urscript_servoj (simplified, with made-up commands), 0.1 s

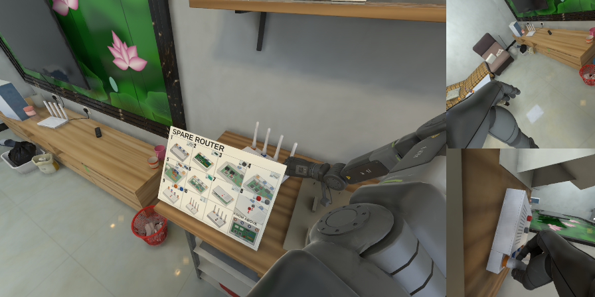R joints 35 101 -97 95 -98 -38 121, 305 -625 62, 61 -56 -56, 68 73 0, 6, tips 14 30 124, 16 57 125, 7 44 63, -10 41 57, -22 42 51. L joints 55 111 -19 125 101 -81 36, 295 418 426, 0 0 -100, -98 -17 0, 96, tips 15 12 123, 21 -106 124, 4 -106 125, -13 -107 122, -28 -104 102. Torso joints 319. Base. Head -39 40. Camera 65 -54 639, 58 -48 -66, -63 -77 1
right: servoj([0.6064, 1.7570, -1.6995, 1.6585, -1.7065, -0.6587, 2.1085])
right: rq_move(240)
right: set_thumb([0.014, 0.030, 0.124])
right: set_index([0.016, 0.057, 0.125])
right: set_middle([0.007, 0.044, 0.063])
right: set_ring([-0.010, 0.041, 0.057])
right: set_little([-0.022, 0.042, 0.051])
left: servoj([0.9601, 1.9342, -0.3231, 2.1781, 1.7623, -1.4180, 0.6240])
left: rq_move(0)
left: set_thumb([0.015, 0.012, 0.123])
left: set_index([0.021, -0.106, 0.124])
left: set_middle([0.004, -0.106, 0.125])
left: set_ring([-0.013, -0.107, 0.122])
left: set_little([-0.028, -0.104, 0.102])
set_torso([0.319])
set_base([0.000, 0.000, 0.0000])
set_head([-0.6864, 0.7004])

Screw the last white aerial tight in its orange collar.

right: servoj([0.6461, 1.7539, -1.7173, 1.7538, -1.3312, -0.6416, 1.8196])
right: rq_move(255)
right: set_thumb([0.019, 0.061, 0.111])
right: set_index([0.021, 0.030, 0.112])
right: set_middle([0.007, 0.045, 0.062])
right: set_ring([-0.011, 0.042, 0.056])
right: set_little([-0.021, 0.041, 0.051])
left: servoj([0.9595, 1.9336, -0.3222, 2.1782, 1.7624, -1.4183, 0.6244])
set_base([0.000, 0.000, -0.0001])
